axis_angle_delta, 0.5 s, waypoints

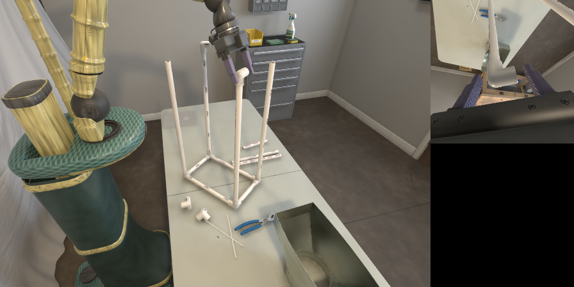R 549 -87 651, 27 -34 -90, 78 62 0, 76. Camera 319 -742 919, 16 77 -61, 97 -22 -3

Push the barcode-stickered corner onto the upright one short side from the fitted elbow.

position: 2.5 -4.6 5.5; rotation: 0.17 0.18 0.97 10.9
